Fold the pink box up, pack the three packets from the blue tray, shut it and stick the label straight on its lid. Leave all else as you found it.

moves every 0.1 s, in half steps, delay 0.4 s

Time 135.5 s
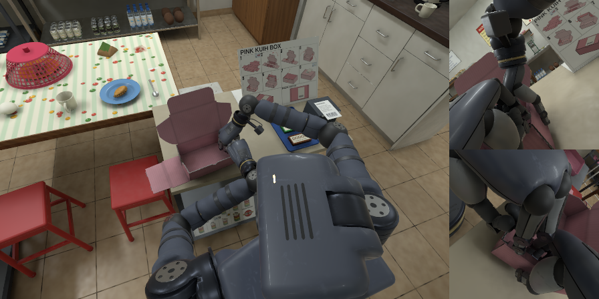C554 R519702400517598509413519455005t515541623i521562626m504562624r487561621l473560609e603655381 L523689389481581555528558424000t521456580i516447626m506457574r490460566l478461560e472699314

Rt505524488i499488496r501497499 L494502507i502512496e498492510
Rt505525488 L494478505i502512496e498484519
Rm500493497 L488456499497504499500i502510496
Rr500498499 L469448486499512498500i500503499
Rt504524488 L438460472497524499500i499498501
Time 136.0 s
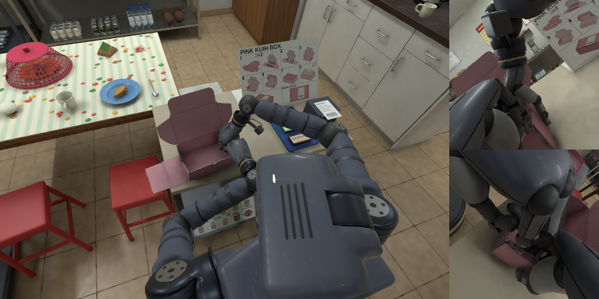C554 R519702400517598509413519455005t516542623i521562626m504561624r488561621l473560609e603656381 L523689389480582553528557423000t521456580i517450625m506457574r490460566l478461560e472698316

L414474463497534499500i499494502e380492448
L404478461496540500500i499497501
R504502498500504500500 L402480462492542502500
R512500497500506500500 L406486465488544503500e364448405
R517498494500508500500 L408490468483544506500i500498501e371426404
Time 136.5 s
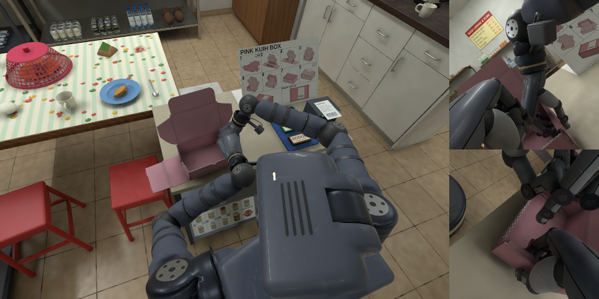C554 R520702400517598509413519454004t516542623i521562626m504561623r488561621l473560609e603655381 L514679385488584554518555418000t521456580i518455623m506457574r490460566l478461560e463696315

R518498496500510500500 L409492472478542506500
R514498498500508500500 L412496477475542507500
L413498479475542507500
R502500499502502499500 L411502480475542507500
L408506479477542507500
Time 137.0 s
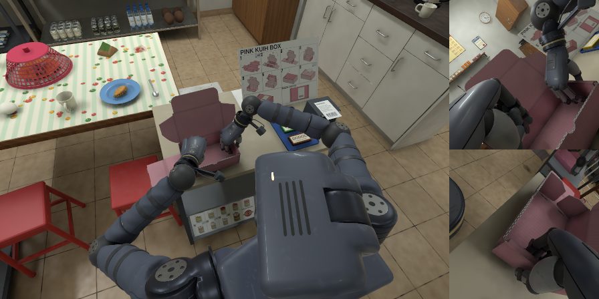C554 R522702399517598508411519458004t516542623i521562626m504561624r488561621l473560609e606655380 L488675375505589545482545413000t521456580i517453624m506457574r490460566l478461560e427684292

L409514476480544505500
L409526476486544502500
L409538476491540500500
Rt503523488i500487496m501492496r500499500 L412548477497538499500
L415552478501536497500
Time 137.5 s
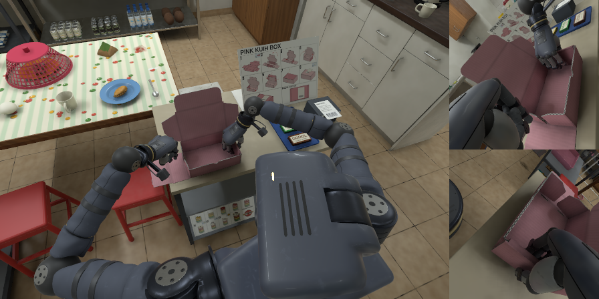C554 R523702398518598508410519461004t516542623i521562626m504561624r488561621l473560609e609655380 L463676368511597521446524419000t521456580i518452624m506457574r490460566l478461560e411664275

L417556479503534496500
L418556481505532496500
L420554480503532496500
L428548483503530496500
L443538487502524499500
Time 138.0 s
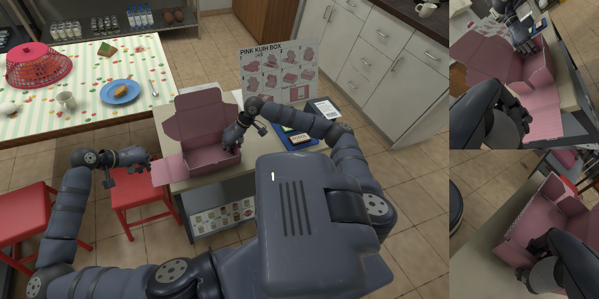C554 R523702398517598508410519461004t516542623i522562626m504561623r488561621l473560609e609655380 L437689361519597512419522445000t521456580i518452624m506457574r490460566l478461560e410665269

L465524492500514500500
L487510495
hold
hold
hold
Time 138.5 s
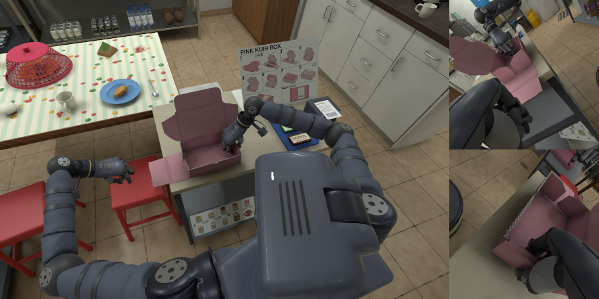C554 R523702399517598508410519461004t516542623i522562626m505561623r488561621l473560609e609655380 L420700357525596509410527466000t521456580i518452624m506457574r490460566l478461560e412668275

hold
hold
R501496497
R502494495
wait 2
Rt502523489r500498499
